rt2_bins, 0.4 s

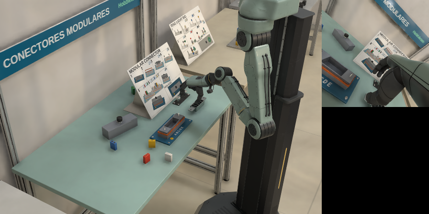R 126 -349 131, 4 -26 -97, 40 -88 25, 63, tips 19 15 149, 31 97 150, 8 97 150, -13 49 79. Base. Camera 1343 1145 1335, -47 -69 -55, -82 57 -1

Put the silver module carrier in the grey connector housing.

0 128 128 128 128 128 128 115 128 128 128 128 128 128 128 128 128 128 128 128 91 128 128
